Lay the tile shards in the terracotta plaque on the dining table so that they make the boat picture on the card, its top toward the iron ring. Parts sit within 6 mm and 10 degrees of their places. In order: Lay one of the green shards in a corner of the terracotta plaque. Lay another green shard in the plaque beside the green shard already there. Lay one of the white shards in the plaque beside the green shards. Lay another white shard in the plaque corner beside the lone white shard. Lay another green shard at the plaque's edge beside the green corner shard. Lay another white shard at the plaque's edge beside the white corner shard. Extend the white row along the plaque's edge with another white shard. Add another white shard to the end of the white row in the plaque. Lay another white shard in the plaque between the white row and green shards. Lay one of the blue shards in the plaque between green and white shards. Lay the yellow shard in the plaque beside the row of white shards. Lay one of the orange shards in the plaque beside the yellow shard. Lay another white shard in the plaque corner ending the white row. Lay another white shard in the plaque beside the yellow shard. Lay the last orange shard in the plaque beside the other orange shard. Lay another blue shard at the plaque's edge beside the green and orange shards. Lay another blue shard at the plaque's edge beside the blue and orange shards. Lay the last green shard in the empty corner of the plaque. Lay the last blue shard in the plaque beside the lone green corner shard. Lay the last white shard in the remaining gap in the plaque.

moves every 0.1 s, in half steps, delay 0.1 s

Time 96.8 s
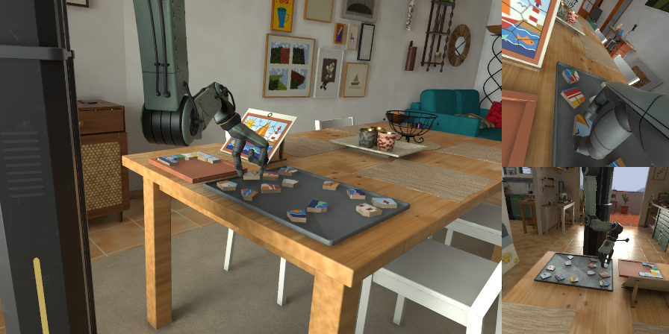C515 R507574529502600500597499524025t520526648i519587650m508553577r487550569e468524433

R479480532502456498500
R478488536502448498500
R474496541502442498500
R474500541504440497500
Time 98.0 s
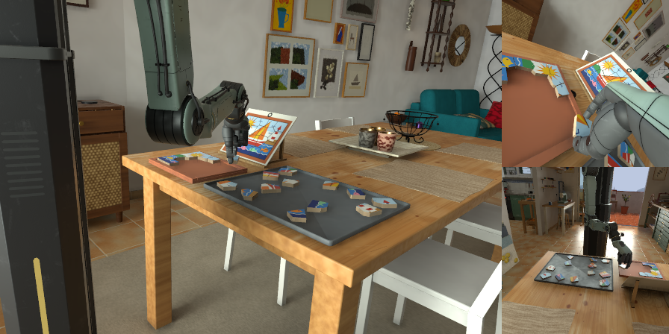C515 R489570555501599511501489599025t520526648i519587650m508553577r487551567e472523437

R478508540505442503500
R477508542505442503500
R477508542505440503500
R480508540505446503500
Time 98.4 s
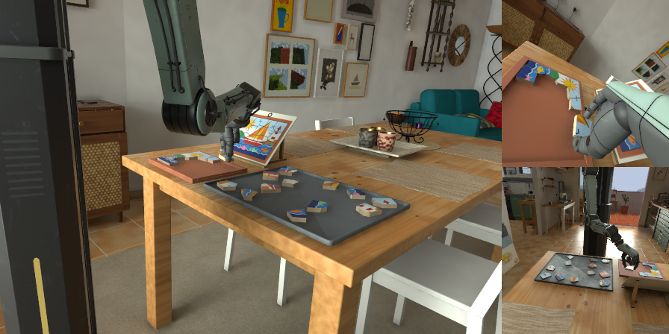C515 R484571563496599513463486592025t520526648i519587650m508553577r487551567e476521447

R483508533503456504500
R487508522501468504500
R492506515500478502500
R497504509500488502500
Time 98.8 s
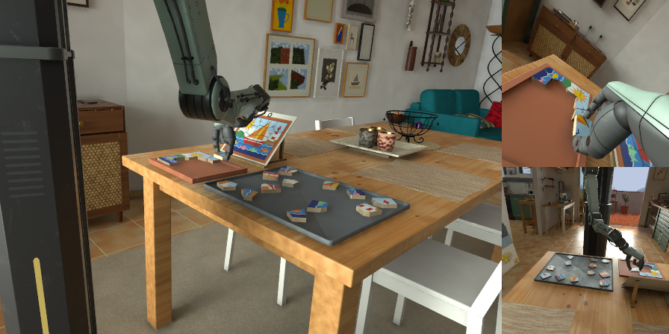C515 R481572569490599513438484576025t520526648i519587650m508553577r487551567e482515461

hold
hold
hold
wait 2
R503506504
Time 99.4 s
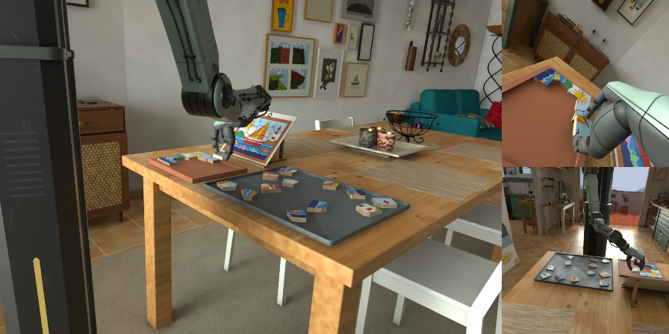C515 R480572569489599513435483574025t520526648i519587650m508553577r487551567e483513463

hold
hold
R502508498
R501516496500502500500
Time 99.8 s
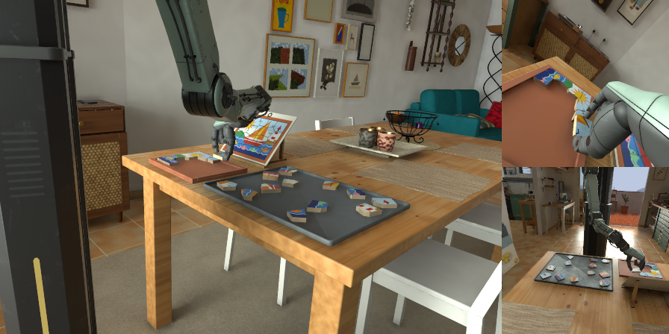C515 R480572570489599513435483574025t520526648i519587650m508553577r487551567e483513464

R502520498
R502520500
R502518502
R503516504
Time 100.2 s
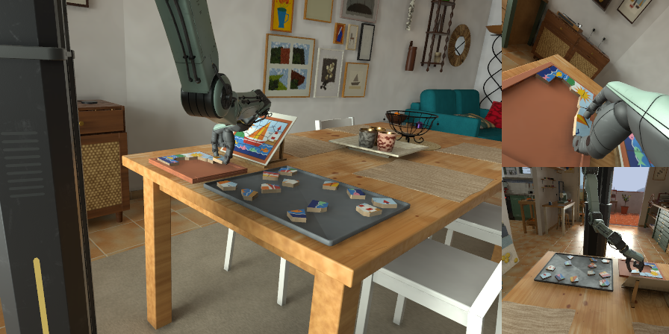C515 R480576569489599513436483575025t520526648i519587650m508553577r487551567e483514463

R503510506
R503506508
hold
hold
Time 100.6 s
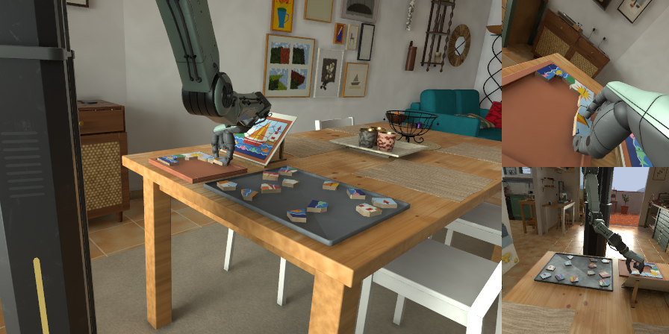C515 R480577570489599513436483575025t520526648i519587650m508553577r487551567e483513464

hold
Rt500505499i501495499
Rt500499500i500499500
Ri500501500
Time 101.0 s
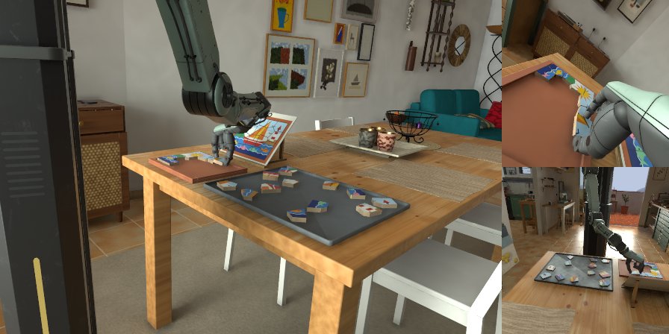C515 R480577570489599513436483575026t520525648i520587650m508553577r487551567e483513464

hold
Rt500499500i500501500
Ri500501500
Rt500498500i500502500m500499503r500499503
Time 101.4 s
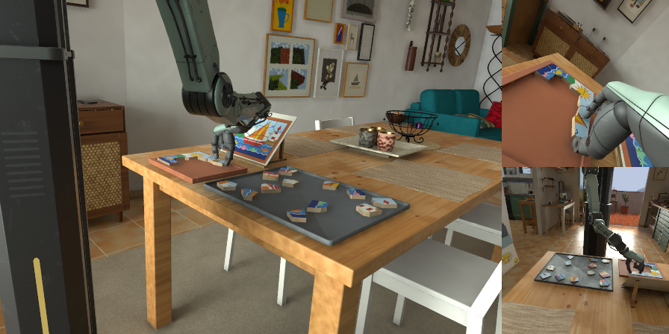C515 R480577570490599513436483575028t520524648i519588650m508553577r487551567e483513464

Ri500502500m500500507r500499506
R502500502t500497500i500503500m500500507r500499506
R504492499t500496500i500504500m500500507r500499507
R513484494500498500500i500503500m500499506r500499506
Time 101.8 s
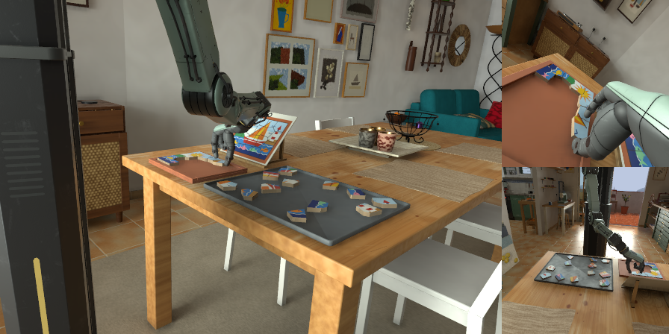C515 R480576570490599513436483575032t519521648i519592650m508553584r487549574e483513464

R530476483498494500500r500499505
R549474468496490499500m500500503
R569478454495486497500
R586486441495482495500r500500501
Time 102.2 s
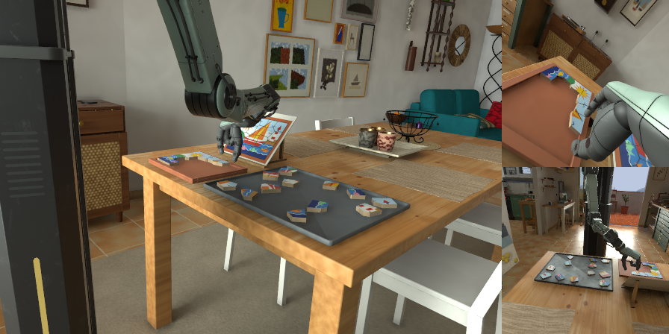C515 R490570562490599511431486570035t520519648i519593650m508552589r487548579e487513462

R596492433493478495500
R604498428493478493500
R606504428493478493500
R605510426493478493500
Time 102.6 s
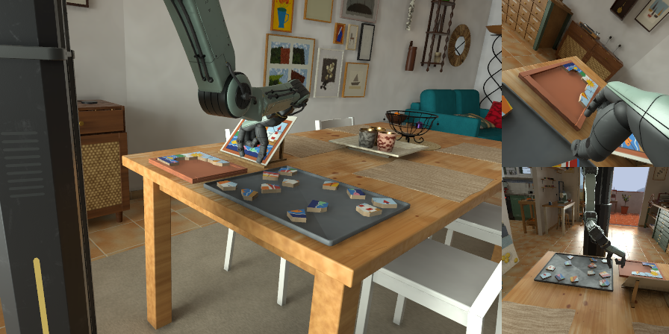C515 R512569546494600506420491559035t520519648i519593650m508552589r487548580e496512460

R606514428493478493500
R596520433493478493500
R582524444493482493500
R562522457495488495500
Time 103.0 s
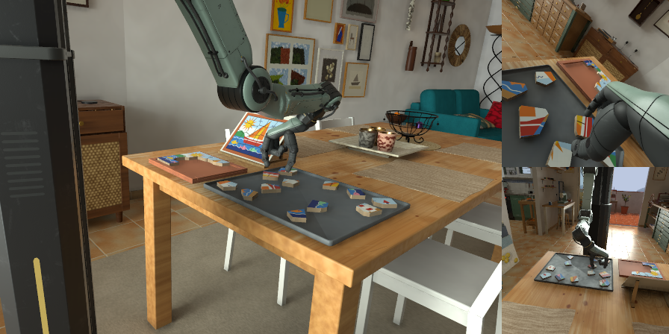C515 R532572531498600502411497546035t520519648i519593650m508552589r487548580e506508460

R542518473497492496500
R524514488497494496500
R512508498
hold
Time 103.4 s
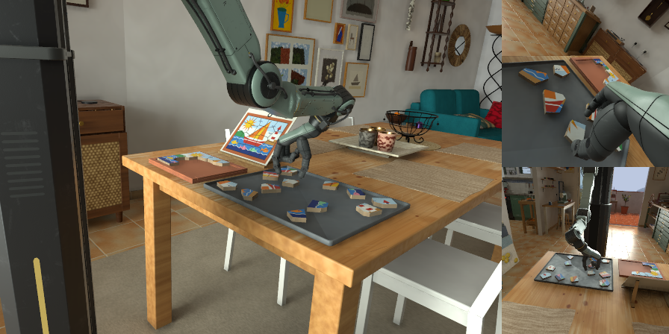C515 R538574526500600501409500542035t520519648i519593650m508552589r487548580e510506460

hold
R502516502
R503526504
R505528503
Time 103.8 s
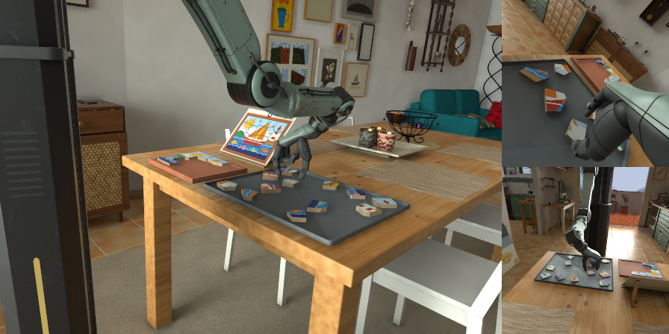C515 R538575526500600500409500542035t520519648i519593650m508552589r487548580e510506460

R505526503t500502500i500499500
R504522501t500504500i500497500r500500499
R502514502t500501500i500499500r499500500
R503508504t500503500i500497500r500500499
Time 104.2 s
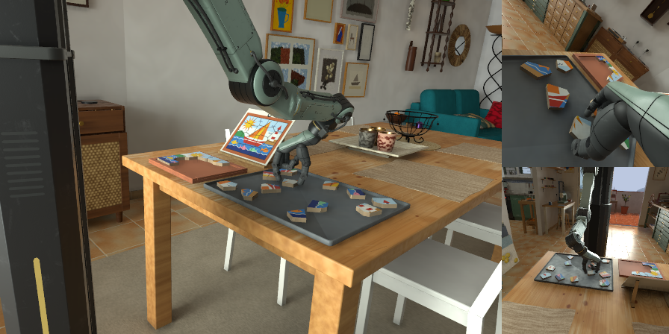C515 R538580526500600500409500542032t520521648i519591650m508552589r487548579e510505461

Rt500499500i500501500r500500501
R505506503
Rt500501500i500498500
Rt500505500i500494500
Rt500509500i501491500
Rt500509500i500495500
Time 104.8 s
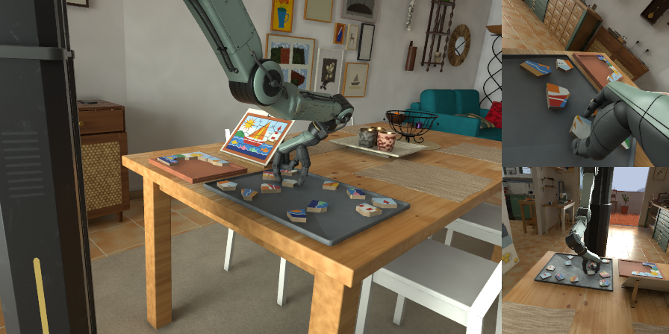C515 R538580526500600500409500542028t520523649i519588650m508552589r487548580e510505461

Rt500499500i500499500
Rt500502499i500495499m500500499r500500499
Rt500506498i501490498m500500496r500500496
Rt501510498i502489498
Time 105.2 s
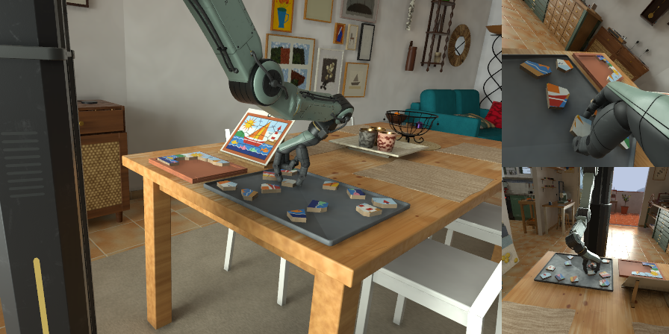C515 R538580527500600500409500542026t520525649i520587650m508552589r487548580e510505461

Ri501491498m500500496r500500496
Rt501511498i501490498m500500496r500500497
Rm500500496r500500497
Rm500500496r500500497
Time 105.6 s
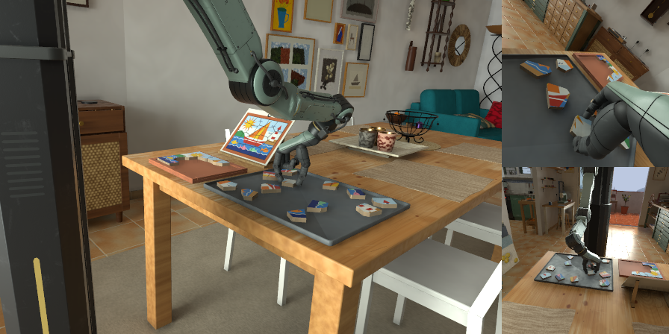C515 R538580526500600500409500542024t520525648i520584650m508553583r487548575e510505461

Rm500500496r500501497
R503502504
R503494504m500500497r500501497
R499484504500502500500
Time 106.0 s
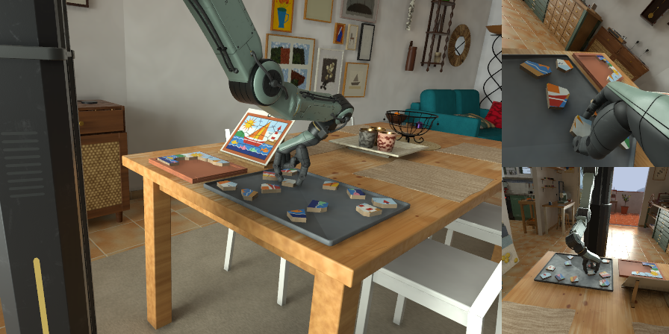C515 R538579527500600500409500542024t520525648i520585650m509553579r487549571e510505461

R486474512500512502500m500501498r500501497
R469470521500524502500
R451472532501538504500
R436478541503548504500m500501499r500501499
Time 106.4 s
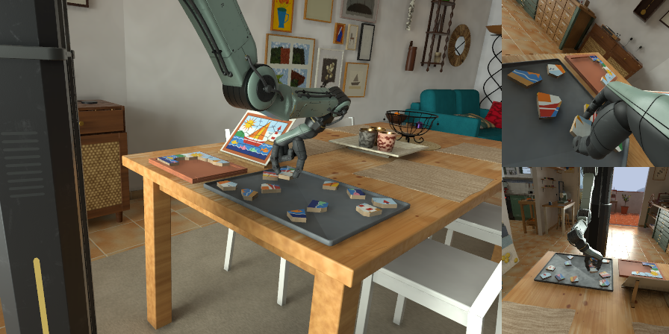C515 R533573530500600501416499554024t520525648i520585650m508553577r487550568e503511456

R423488549505556503500
R413494553505562503500
R413498553505562503500
R419500550507560503500
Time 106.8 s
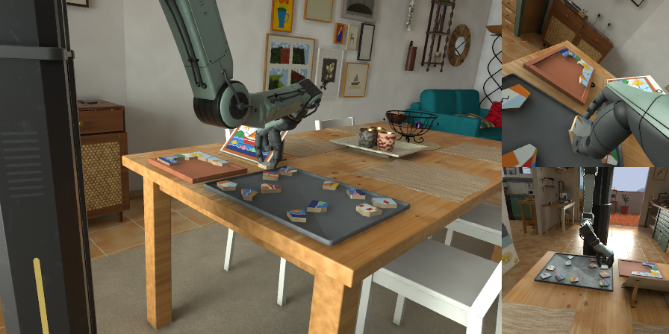C515 R515569541498600503447497585025t520525648i520585650m508554576r486551567e486519447

R426500545507554503500
R434502541506548501500
R439504538506546501500
R441504536506544501500
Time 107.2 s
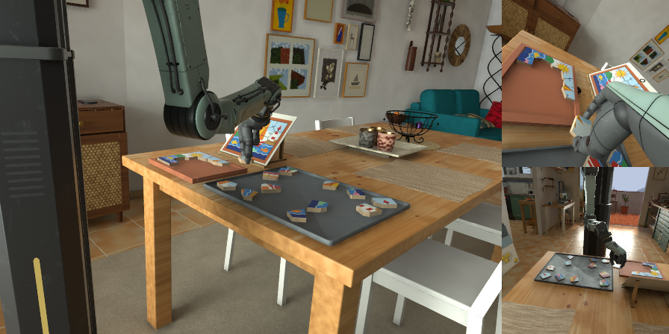C515 R499569551499600507485493599025t520525648i520585650m508554576r486551567e475523440

R445506535506540499500
R447506533504538499500
R447506533504538499500
R449506535504538499500
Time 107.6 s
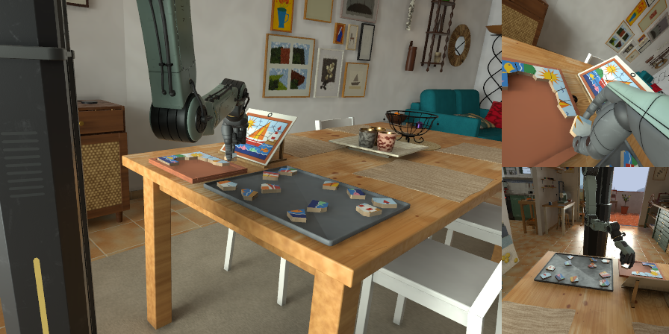C515 R486569558502599510516490598025t520525648i520585650m508554576r486551567e470523439

R449506533504538499500
R449506533504538499500
R445510533504540499500
R443508536504540497500
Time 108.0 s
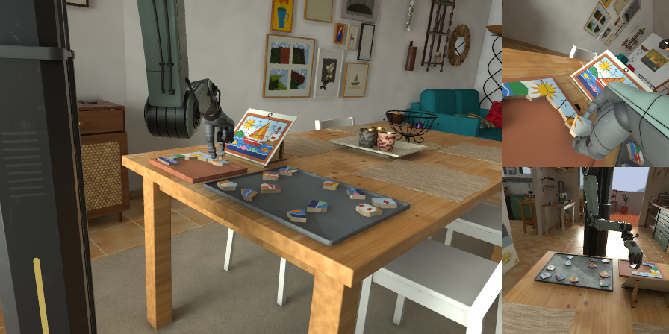C515 R474570566506599512544487589025t520525648i520585650m508554576r486551567e465521446

R443508536504540497500
R443510536502542498500
R441510538502542498500
R453508532502534500500
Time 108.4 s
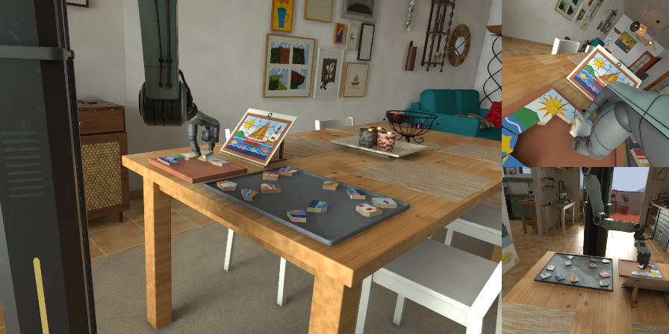C515 R462572573512599511569484571025t520525648i520585650m508554576r486551567e456515462

R471506519502522500500
R487504508502512500500
R496502503500504500500
hold
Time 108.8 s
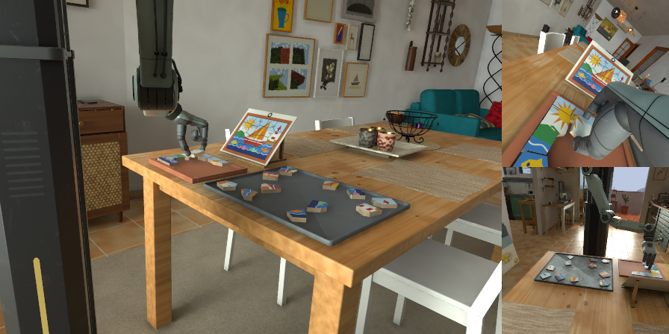C515 R456572577514598511579482559025t520525648i520585650m508554576r486551567e452511468

hold
R502510500500498500500
R502516498500496500500
R501520496
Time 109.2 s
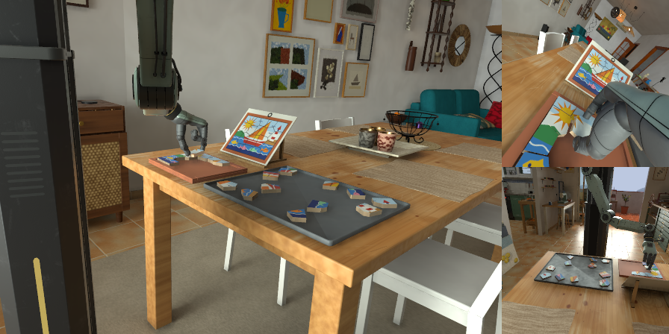C515 R455573577514598511578482560025t520525648i520585650m508554576r486551567e452511468

R502520500
R502518502
R502514502
R503510504
